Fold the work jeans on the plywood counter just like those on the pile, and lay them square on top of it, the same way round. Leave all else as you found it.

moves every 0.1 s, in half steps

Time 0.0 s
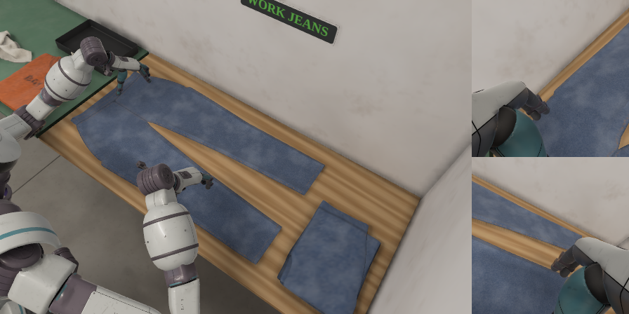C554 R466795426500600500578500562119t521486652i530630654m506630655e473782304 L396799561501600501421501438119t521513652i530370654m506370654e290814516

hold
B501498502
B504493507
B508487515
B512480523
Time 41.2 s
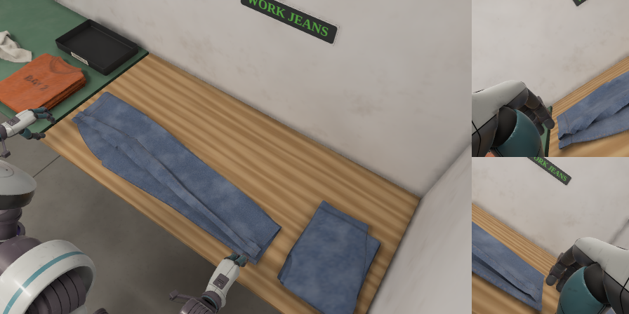C554 R506811363528588539551452572055t521520653i530596654m506596654e421826239 L314811507531584544452554431054t521479653i530405654m505404654e237837380

R519492551494500505500t501488500i500511500m500511500 L538494506492500504500t501512500i500489500m500489500
R519490556492500504500t500488500i500511500m500511500 L540494507491500506500t500512500i500489500m500489500
R515490563492500504500t500489500i500511500m500511500 L544492508491500506500t500512500i500489500m500489500
R510490567494500505500t500489500i500511500m500511500 L547492507491500506500t500511500i500489500m500489500
R504490572494500505500t500491500i500508500m500508500 L550492507490500507500t500509500i500491500m500491500
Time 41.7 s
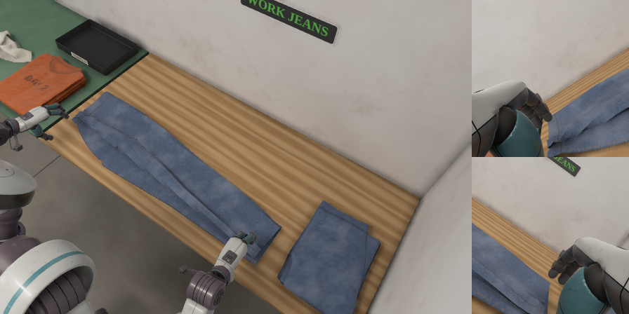C554 R510809378524591533553459574090t521503653i530613655m506613654e444826249 L325810509527589538449546427089t521497653i530387655m505387654e240837395

R497490575492500504500m500505500e585494560 L552492506490500507500e517498575
R489490576492500504500t500498500e583492566 L554494507490502507500e522496575
R483490577492500507500e581490569 L554494507490502507500
R476490579492500507500e577488574 L557494507490500507500
R469492579492500507500e568490580 L558494505490500507500
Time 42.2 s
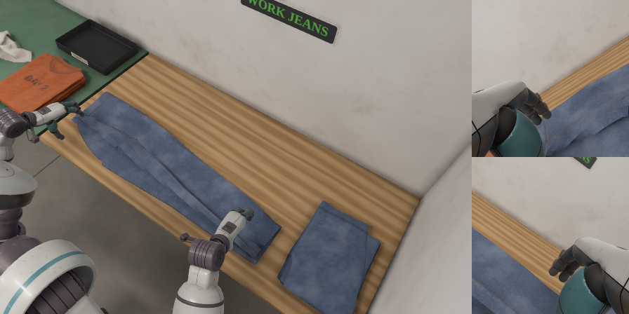C554 R507807399519595526555468577100t521498653i530618655m506618654e466823267 L340809510520594529446535423100t521502653i530382655m505382654e245836416

R463494577491498506500e559494585 L560494507488500509500
R457496575491498506500 L560496507487500508500
R451496573492498507500 L560496507488500506500
R447498573492500507500 L560498507488500506500
R442500569491500508500 L561500505490502507500
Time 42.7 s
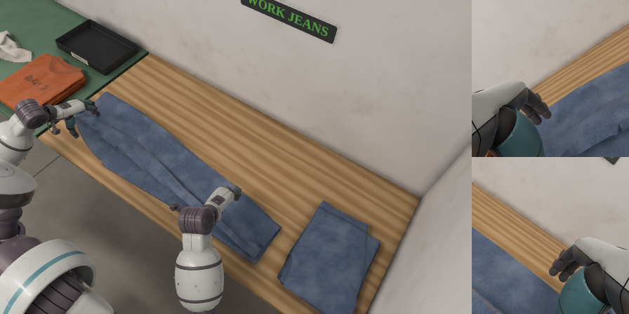C554 R495806418513598517557478579100t521498653i530618655m506618654e479823293 L355808512513597518444522420100t521502653i530382655m505382654e255831437

R440502568491500508500 L562500503488502509500
R439504562492498507500 L562502503487500508500
R436506560492498507500 L562504503488500506500
R436508557491500506500 L559506501490500507500
R435510554490500507500 L556508501490500507500
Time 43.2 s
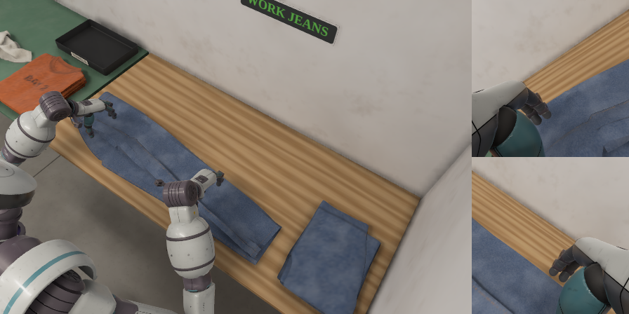C554 R478808434507599509558489581100t521498653i530618655m506618654e479827320 L371809512505600508443509418100t521502653i530382655m505382654e271828453

R436514550491500508500 L556510501488500506500
R436516547492500507500 L556514501488502506500
R438518544492500507500 L552516501491500506500
R439520539492498507500 L547520500491500506500
R442526535494498505500 L543524499491500506500
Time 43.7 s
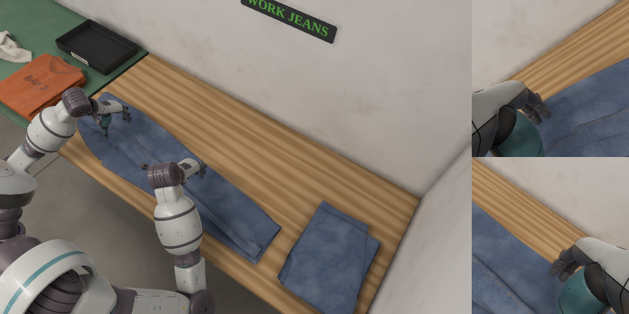C554 R461812446501600501558499581100t521498653i530618655m506618654e473830339 L385813512498600497443497418100t521502653i530382655m505382654e286828460

R445528531494500505500 L540526500491500506500
R449532525494500505500 L533530499491500506500
R455534521494500505500 L526534499492500504500
R461538516494500505500 L518534499494500505500
R467538511495500504500 L513532499494500505500
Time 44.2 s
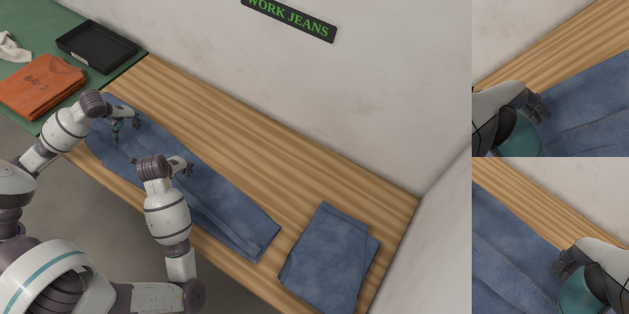C554 R448821453496600495558507581100t521498653i530618655m506618654e465834348 L393822511492599489443487419100t521502653i530382655m505382654e294828461

R475540504495500504500 L509530502495500504500
R484536501495500504500e493510492 L506526499496500502500
R493522500 L501516498
L500506500499500502500
hold
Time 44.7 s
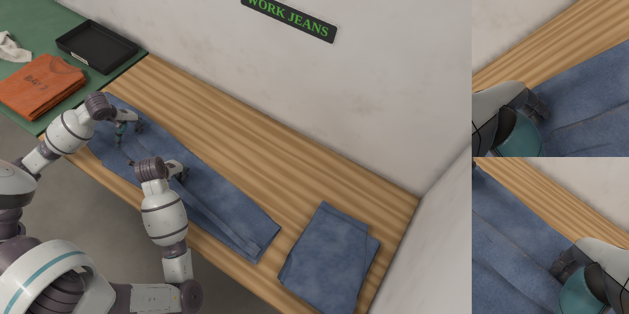C554 R444828453494599491558511581100t521498653i530618655m506618654e463836347 L394827511490598486443483419100t521502653i530382655m505382654e296830460

hold
R495500494 L491500488
R489500487 L484500478
R487500483 L478500472
R489500485 L480500470
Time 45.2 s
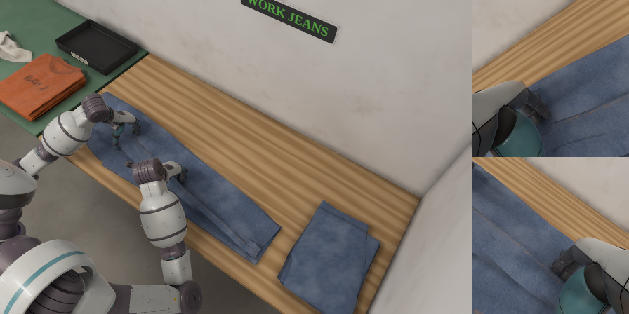C554 R442828451494599491558510581100t521498653i530618655m506618654e463837346 L391827507490599486443483419100t521502653i530382655m505382654e293831459

R489500485 L481500471
R491500486 L482500474
R489500485 L480500473
R489500485 L480500473
R489500485 L480500473e467494498
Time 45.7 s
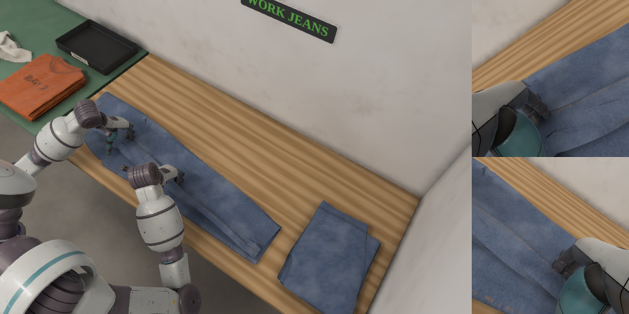C554 R440828447494599492558510581100t521498653i530618655m506618654e462838343 L386827500490599486443483419100t521502653i530382655m505382654e287833455

R489500485 L480500473e453478510
R489500485 L480500473e447470515
R489500485 L480500473e448470514
R489500485 L480500473e459480505
R489500485 L481500471
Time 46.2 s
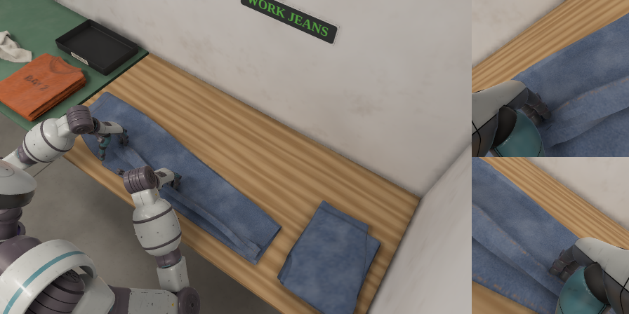C554 R437828443494599492558510581100t521498653i530618655m506619654e461839341 L381827493490599486443483419100t521502653i530382655m505382654e275826457

R489500485 L481500471
R491500486 L483500475e470488498
R494500491m500499500 L489500485e474484505
hold
hold
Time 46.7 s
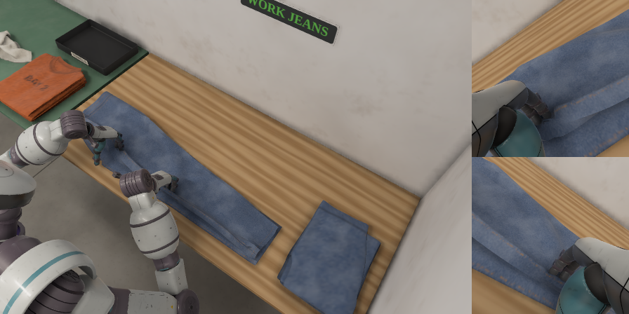C554 R435828440494599491558510581100t521498653i530618655m506619654e461840339 L377827488490599486443483419100t521502653i530382655m505381654e269824457

R500500500
Rm500498500 L500500500
hold
hold
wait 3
R496496495t500502500i500498500m500497500 L493498492t500498500i500503500m500503500e488492503
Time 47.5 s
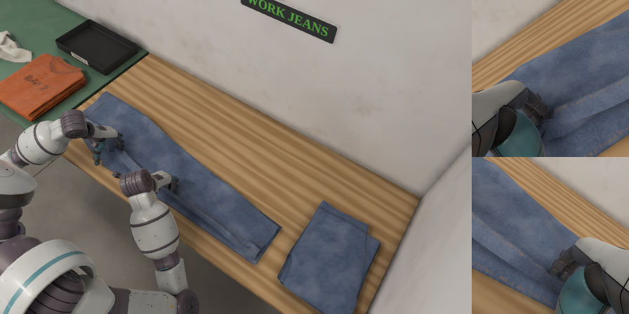C554 R435828440494599491558511581100t521498653i530618655m506618654e461840339 L377827488490598486443482419100t521502653i530382655m505382654e269824457

R493492490501500498500t500504500i499497500m500498500 L487494483t500496500m501502500e476484505
R491494488t500515501i499489501m500494500 L485494479t501485501i500510501m501506500e474488501
R491498488t500501500i500497500m500497500 L485498479t500499500i500502500m500502500
R492500487t500501500i500497500m500495500 L487502481t500499500i500503500m500505500
R491500488t500500499i500499500m500499500e507500490 L487500481t500500499m500502500
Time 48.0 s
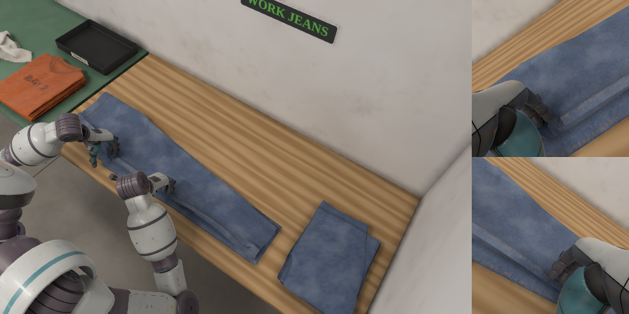C554 R433827437495600492558510581088t521504654i530612655m506614654e460840338 L374826483490599486443483419089t521496654i530388655m506386654e264822456

R491502488503500500500t501514500i500491500m500495500e509496487 L485502479t500486500i500508500m500505500e478490496
R493502490t500499500i500498500m500497500e508496489 L485502479t500500499i500501500m500502500e472482502
R491500488t500499500i500497500m500495500e506498492 L485500479t500501500i500503500m500505500e474486498
R491500488t499499499i500498500m500495500e506496492 L486500482t500501500i500504500m500505500
R492502487t500502499i500496500e506496492 L486502482t500496500i500504500m500505500
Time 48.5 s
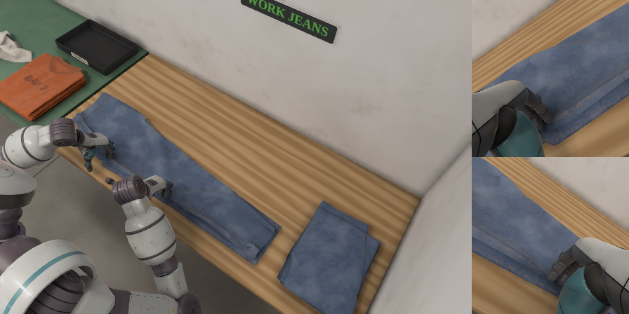C554 R430827434495600493558508581080t521508654i530606655m506610655e462839335 L370826477490598486443483419080t522492653i530393655m506392654e258819455

R492502487501500498500t500503500i500496500m500495500e507498490 L485502479t500496500i500504500m500505500
R491500488t500505500i500496500m500495500e506498492 L485500479t500497500i500504500m500505500
R491500488i500496500m500495500e508496493 L485500479t500496500i500504500m500505500
R491502488t500504500i500496500m500495500e508496493 L487502481i500504500m500505500
R491502488500500500500t500504500m500495500e508496493 L489502482t500496500i500504500
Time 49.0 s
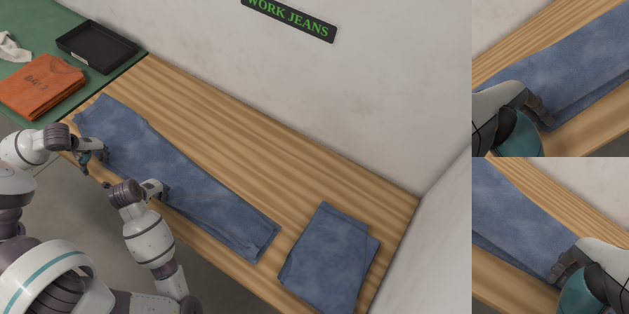C554 R428828431496600494558507581068t521514653i530600655m506605655e464838333 L366827472490598486443483419066t522486653i529399655m506400654e254819453

Rt500504500m500495500 L491500488t500496500
R498498496m500495500 Lt500492499i500506499m500503499
Rt500500499i500499500m500499500 Lt499500500i500501500m499500500
R500500500t500507499i500494499m500496499 Lt499500500m500499500
Rt500501500i500499500m499497499 Lt500502500
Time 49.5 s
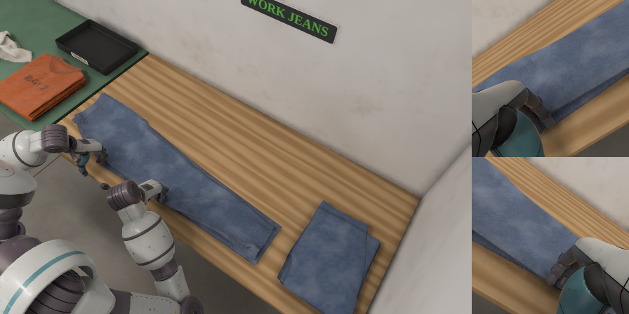C554 R428827430496600494558507581062t521518653i530597655m506603655e465838333 L365827471490598486443482419059t521482653i529403655m505402654e252819452

Rt500501501i500498500m499498500
Rt500497501i500503501m499495500
Ri500502500m500494499 L500498500
R505500504m500493499 L500494500501502498500
R508502509m500494499 L500488500501504498500
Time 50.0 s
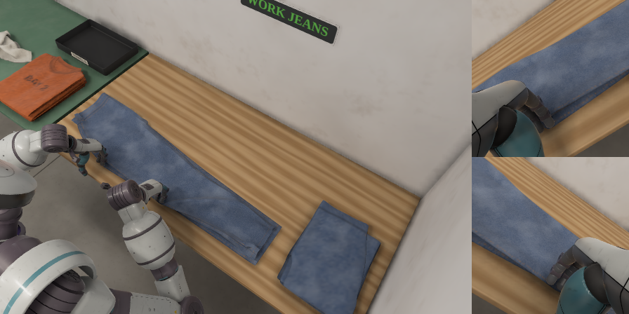C554 R428828431496600494558507582059t521518653i530598655m506598654e465838333 L365826471490599486442483420060t521482653i529402655m506401654e252819452

R511502513m500495499 L502484501501504498500e498486513
R509502514m500501500 L503480502501504498500e495476521
R511502515 L503478502501504498500e492470524
R511498515 L502478504501506498500e491468523
R514476508 L505476504501506498500e496476519
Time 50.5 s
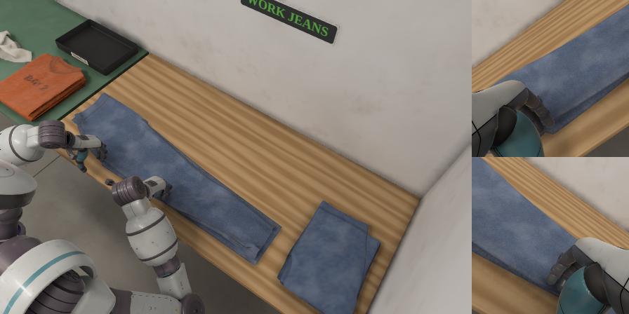C554 R431827434496600494558507581059t521518654i530598655m506597654e466837335 L366821471491599488439485422060t521482653i529402655m506401654e251813457

R519452501m500501500e548458523 L505476506501506498500e502486514
R530444497501500498500e573438516 L507474508501506498500
R543450492501500498500e569440501 L508476509501506498500
R551456488e569438481 L510474510501508498500
R556462484502500501500t500502500i500498500m500499500e579424464 L512474511502508497500
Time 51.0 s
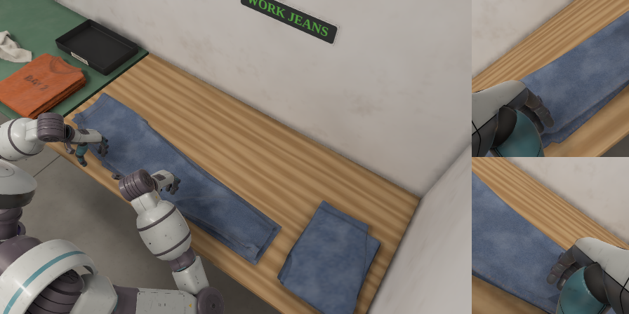C554 R441814433497600495558506581060t521518654i530598655m506598654e481824336 L368814474491599490434487426060t521482653i529402655m506401654e253810461

R560470482e582414449 L514474515502508497500
R563478482t500509499i500494499m500497500e575412441 L515476516501508498500
R563480482t500502500i500498500e553430437 L515476516501506498500
R564484480503500500500t500504500i500496500m500495500e532452436 L517478517502508497500
R564486480t500502500i500497500m500496500 L517480520502508497500
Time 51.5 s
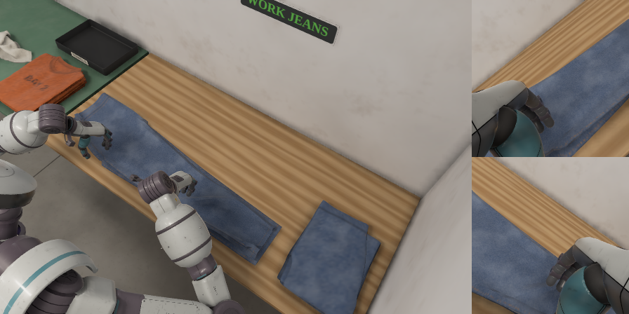C554 R458809428498600496558504582050t521523653i530593655m506594654e497805321 L373807478493600493428490431060t521482653i529402655m506401654e257808465

R564490477i500498500m500499500 L519482519502508497500
R565492478t501513498i500492499m500497499 L520482520502508497500
R565494478t500501500i500498500m500498500 L520484520502508497500
R564494477501500498500t500502500i500496500m500496500 L519484521501508498500
R562496476t499500501i500497501m500496501 L519484521501508498500
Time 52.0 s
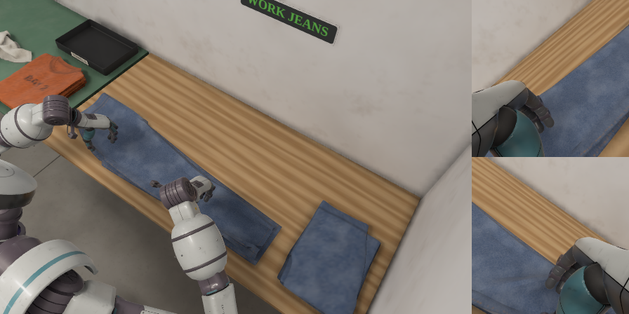C554 R475807422498600497557504582040t522529653i529588654m506590654e501797305 L378803484495600495423493437060t521482653i529402655m506401654e262807469

R564500477m500496500 L521486523502508497500
R565500476503502500500t500503500i500495500m500496500 L521488523502508497500
R563502475t500504500i500495500m500495500e503460435 L519490521502506497500
R562502473501500498500t500504500 L520490520502506497500
R563502475m500496500 L520490520502508497500
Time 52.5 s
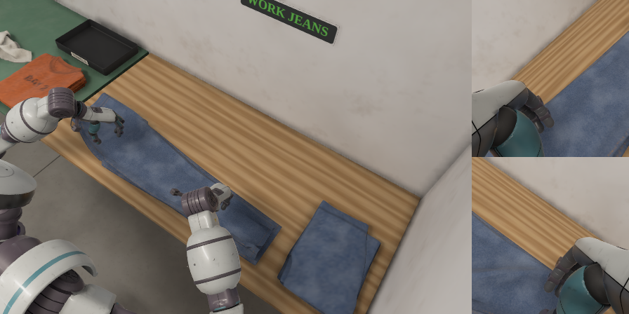C554 R492807416499600498558503582028t522534653i529581655m506583654e502787289 L383800490497600497419496442060t521482653i529402655m506401654e267806472

R563506475501500498500t500508498i500494498m500498499 L519492521502508497500
R563504475t499500500i501500500m500499500 L517492520501506498500
R561506471503500500500t500499500i500501500m500499500 L517494517501506498500
R561506471t500497501i500503501 L515494516502506497500
R561508471 L515494516504506498500
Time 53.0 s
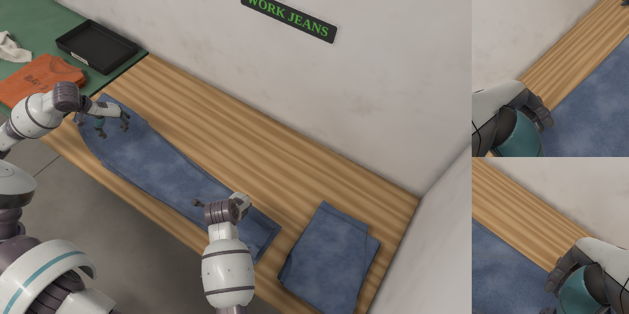C554 R508809408499600499558501582025t521535653i530580655m506581654e501777275 L388798495499600499415498447060t521482653i529402655m506401654e271806474

R560510472501500498500 L515494516503504500500
R560510472 L514496515501504498500
R561512471 L512496514501504498500
R558510471503500500500 L510496510501504498500
R537508480 L505498506
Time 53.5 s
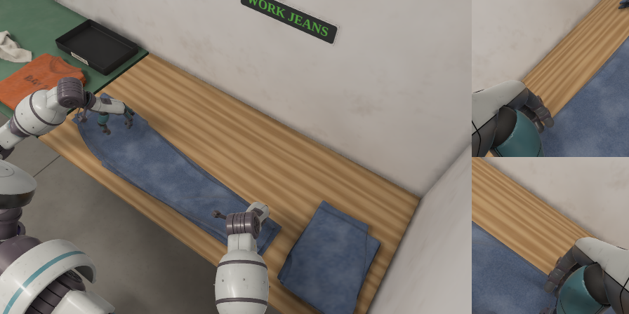C554 R524811401500600500558500582025t521535653i530580655m506581654e500765265 L391797498500600500413500450060t521482653i529402655m506401654e274805475

hold
R500500500
L500500500
R502500501t500499500i500501500m500501500
R503510500t500495500i500505500m500505500
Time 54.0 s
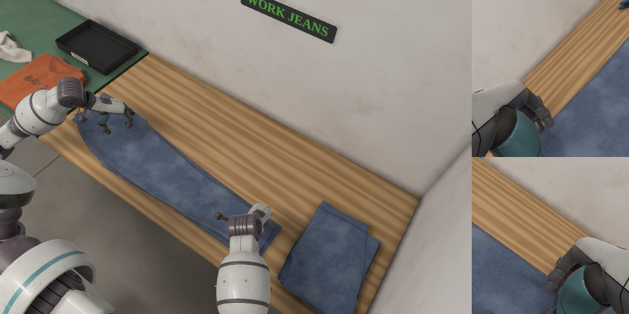C554 R525812401500600500558500582026t521535653i530581655m506581654e500763264 L391797498500600500413500450060t521482653i529402655m506401654e274805475

R504520498t500499500i500501500m500501500
R504530498t500496500i500504500m500503500
R506536499t500499500i500501500m500501500
R507540498t500495500i500505500m500505500
R507540498t500493500i500507500m500507500e498502496
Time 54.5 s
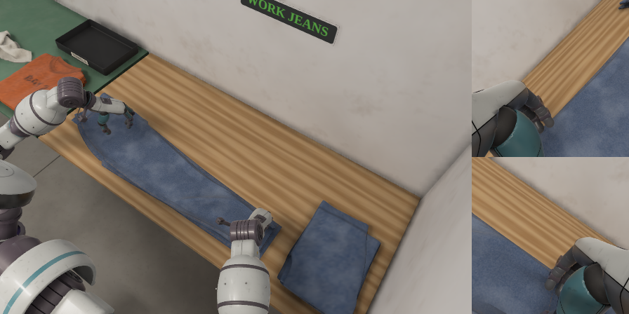C554 R526820400500600500558500582036t521530653i530586655m506586654e499766264 L391797498500600500413500450060t521482653i529402655m506401654e274805475

R505540496t500490500i500510500m500510500
R505538496
R505534496
R504528498t501500500i500499500m500499500
R503516500t500498500i500502500m500502500
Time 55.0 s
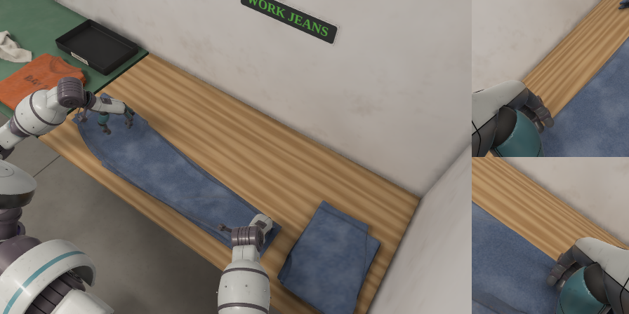C554 R527829400500600500558500582052t521522653i530594655m506594654e498767263 L391797498500600500413500450060t521482653i529402655m506401654e274805475

R502506501t500499500i500501500m500501500
R502500504t500496500i500505500m500505500
Rt500499500i500501500m500501500
R502500501t500496500i500504500m500503500
R503500502t500499500i500501500m500501500
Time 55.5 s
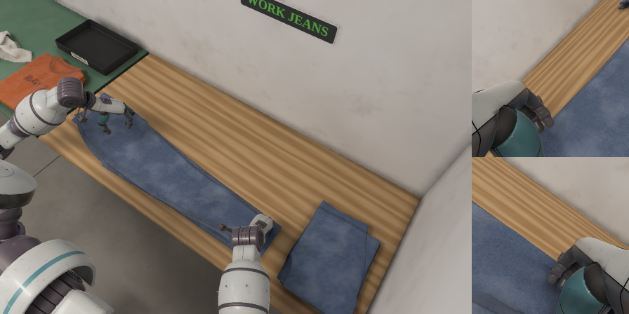C554 R528830400500600500558500582060t521518653i530598655m506598654e498769264 L391797498500600500413500450060t521482653i529402655m506401654e274805475

Rt500495500i500504500m500504500
R500500503t500499500i500501500m500501500
R500500503t500496500i500504500m500504500
R503500502t500499500i500501500m500501500
R503500502t500496500i500504500m500504500
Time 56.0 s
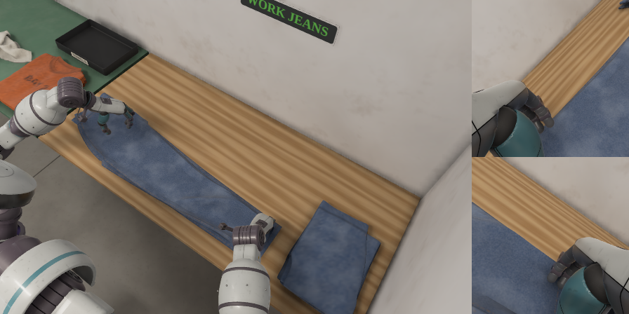C554 R528830401500600500558500582067t521515653i530602655m506602654e498770265 L391797498500600500413500450060t521482653i529402655m506401654e274805475

Rt500499500i500501500m500501500
R500502503t500496500i500504500m500504500
Rt500499500i500501500m500501500
R503500502t500496500i500504500m500504500
R503500502t500499500i500501500m500501500
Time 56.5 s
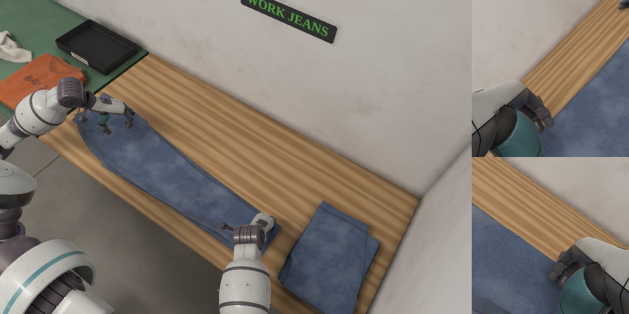C554 R529830402500600500558500582075t521511653i530606655m506606654e498771265 L391797498500600500413500450060t521482653i529402655m506401654e274805475

Rt500495500i500504500m500504500
R500500503t500498500i500501500m500501500
R502500504t500495500i500504500m500505500
Rt501499500i500501500m500502500
R502500501t501496500i500505500m500505500
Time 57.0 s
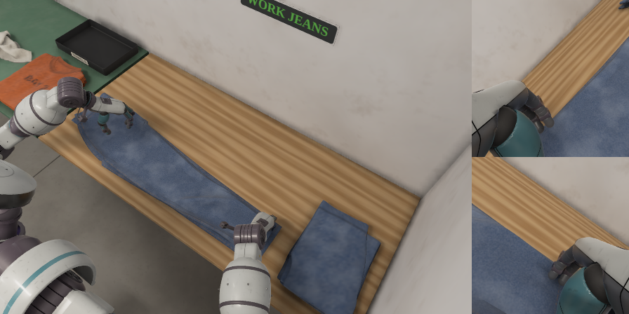C554 R529830402500600500558500582082t521507653i530609655m505610654e498772266 L391797498500600500413500450060t521482653i529402655m506401654e274805475

R502500501t500498500i500502500m500501500
R502500501t500495500i500505500m500504501
R503500502t500498500i500501500m500501501
R502500504t500495500i500504500m500505500
Rt500493500i500507500m500507500
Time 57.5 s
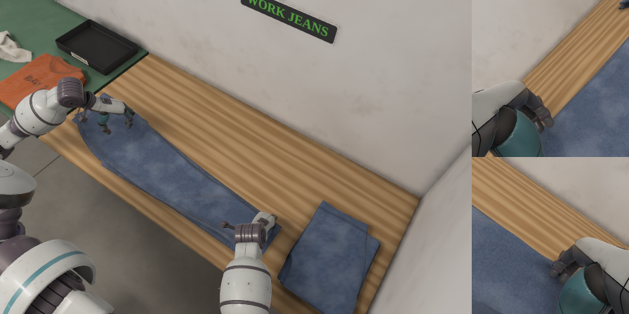C554 R530830403500600500558500582092t521501653i530614655m505614655e498773267 L391797498500600500413500450060t521482653i529402655m506401654e274805475

Rt500490500i500510500m500510500
R500498500t500490499m500511499
R500484503t500490498i500507499m500511499
R501468508t500491498i500508498
R500460510t500494499
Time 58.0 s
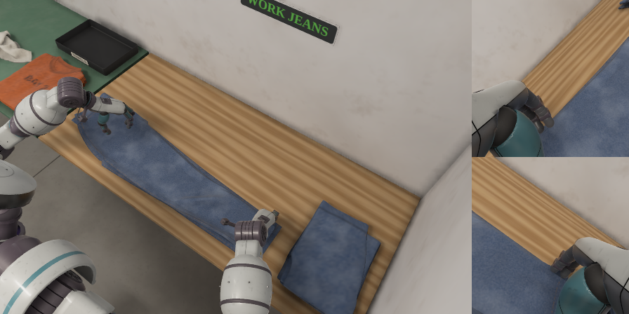C554 R530825404500600500558500582119t521486652i530628654m505630654e499773267 L391797498500600500413500450060t521482653i529402655m506401654e274805475

R500458510t500498500
R501458508i500501500
R501460508
R501474506
Rt500501500
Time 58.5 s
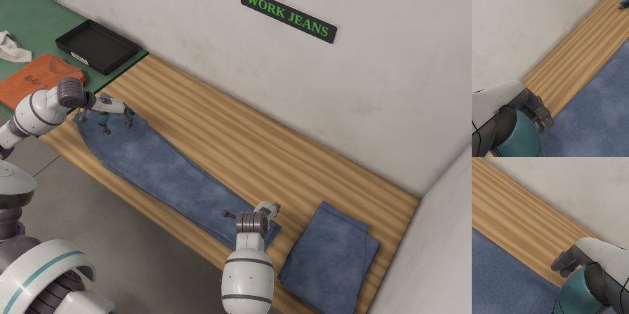C554 R530816406500600500558500582119t521486652i530630653m505630654e500772270 L391797498500600500413500450060t521482653i529402655m506401654e274805475

hold
hold
R499502502
R494500505 B501499499
R486500512 B502498496
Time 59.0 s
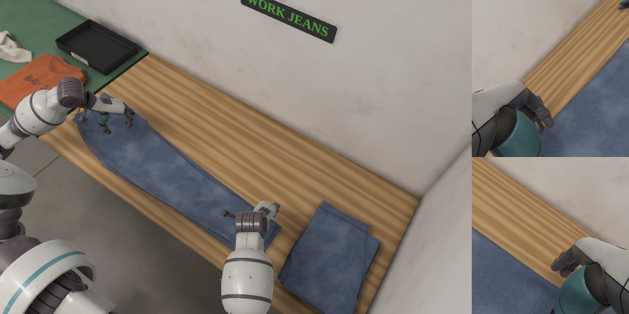C554 R529816406500600500558500582119t521486652i530630653m505630654e500773270 L392797498500600500413500450060t521482653i529402655m506401654e274805475

R481500519500496500500 L502500501 B504496492
R474502525500494500500 B506494489
R468500534500494500500 B508492486
R460502540500494500500 B509491484
R455502544500494500500 B509490482
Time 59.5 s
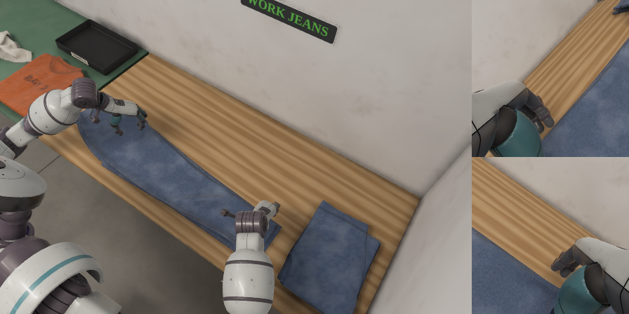C554 R530817406500600500558500582119t521486651i530630653m505630654e503781271 L405797496500600500411500455060t521482653i529402655m506401654e285805479

R450502545500492500500 B510489480
R449500547500492500500 B511489479
R449500549500492500500 B511489479
R449500549500492500500 B510489480
R451500546500492500500 B510489481
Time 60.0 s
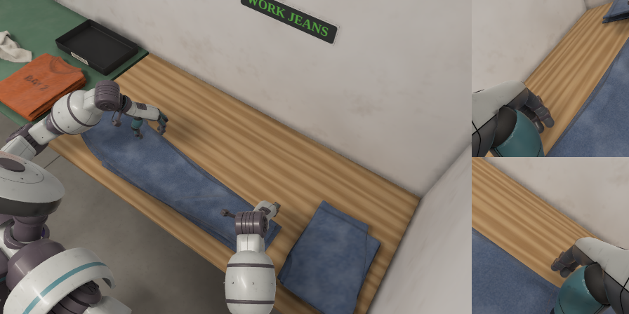C554 R530817406500600500558500581119t521486651i530630653m505630654e507791273 L426797492500600500408500462060t521482653i529402655m506401654e304805484

R455498541500492500500 B509490483
R461500536500492500500 B508492485
R466500530 B507493487
R472500524500496500500e505508524 B506495489
R483498517 B504496493
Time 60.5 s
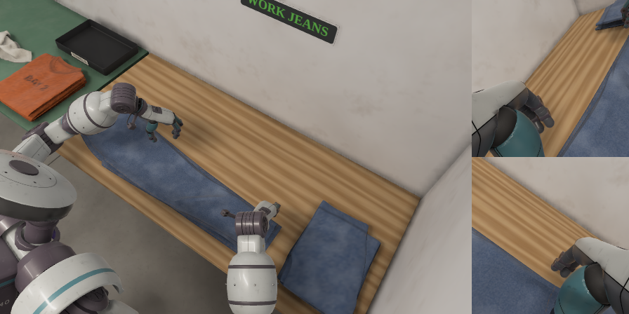C554 R530817406500600500558500582119t521486651i530630653m505630654e511796274 L439797489500600500406500466060t521482653i529402655m506401654e319805486

R491500508 B502498496
hold
hold
hold
hold
